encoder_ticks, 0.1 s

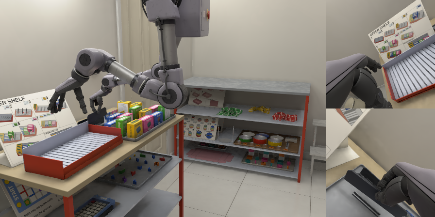R joints 16 1 68 -1 -47 3, 576 -286 106, 2 -1 -100, 100 -5 2, 0, tips 15 40 124, 21 55 126, 5 54 125, -12 41 57, -27 38 53. L joints -13 3 133 2 -82 2, 380 280 268, 0 0 -100, -100 0 0, 96, tips 15 12 123, 26 -105 124, 5 -106 125, -16 -106 122, -40 -102 103. Torso joints 737. Base. Camera -270 1279 558, 27 -93 -25, -96 -27 -1
2230,2061,2827,2034,1518,2083,0,15,40,124,21,55,126,5,54,125,-12,41,57,-27,38,53,1895,2086,3558,2073,1113,2074,96,15,12,123,26,-105,124,5,-106,125,-16,-106,122,-40,-102,103,737,0,0,2048

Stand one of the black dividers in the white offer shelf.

2229,2075,2951,2146,1401,1928,0,17,56,118,20,46,122,5,46,121,-11,41,57,-27,39,51,1895,2086,3557,2072,1113,2074,96,15,12,123,26,-105,124,5,-106,125,-16,-106,122,-40,-102,103,737,0,0,2048
